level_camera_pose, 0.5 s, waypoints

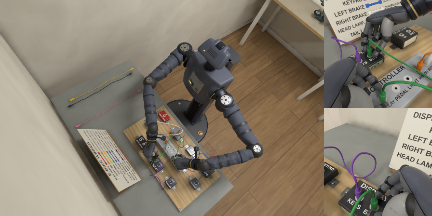R 128 1393 305, 44 82 -36, -60 -2 -80, 11, tips 15 29 125, 15 65 126, 6 44 71, -9 40 63, -21 38 57. L 265 1381 328, -14 83 54, 96 -3 29, 10, tips 15 -29 124, 16 -65 125, 7 -43 71, -10 -41 62, -22 -39 58. Base. Camera 1448, 11 89 44, 99 -12 0
R532848326544582464440498420011t500500500i500500500m500500500r500500500l500500500 L566845332486583554596497529010t500500500i500500500m500500500r500500500l500500500 B500500500

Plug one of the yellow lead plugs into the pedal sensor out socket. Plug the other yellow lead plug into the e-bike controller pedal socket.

R524806337528595486425513435011t500499499m500499503r499500503l500501502 L564803324490596526598504522010t500499501m499500502r500500504l500500502
